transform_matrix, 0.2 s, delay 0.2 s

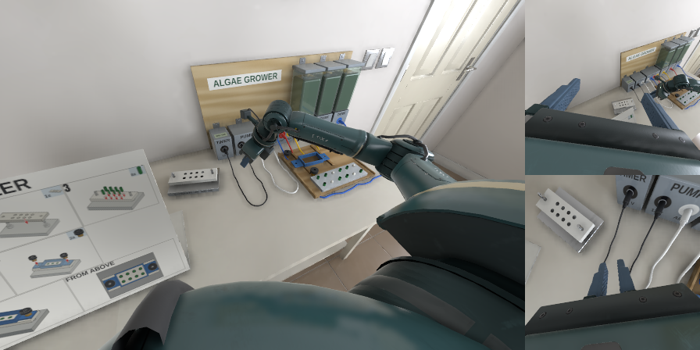R 535 -189 959, 42 27 -86, 54 -84 0, 19. L 413 173 1360, 82 -46 -35, -56 -79 -26, 110. Base. Head -26 43. Camera 103 -36 1327, 65 -32 -69, -44 -90 0
right matrix: 0.724 0.545 0.423 0.535 0.473 -0.838 0.271 -0.189 0.502 0.003 -0.865 0.959; gripper: 0.019
left matrix: 0.153 -0.558 0.816 0.413 -0.410 -0.787 -0.461 0.173 0.899 -0.264 -0.349 1.360; gripper: 0.110
base: 0.000 0.000 0.000
head: -0.457 0.759

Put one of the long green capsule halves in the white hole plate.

right matrix: 0.828 0.284 0.484 0.501 0.246 -0.959 0.142 -0.263 0.504 0.002 -0.863 0.957; gripper: 0.022
left matrix: 0.153 -0.557 0.816 0.413 -0.410 -0.787 -0.460 0.173 0.899 -0.265 -0.349 1.360
base: 0.000 0.000 0.001
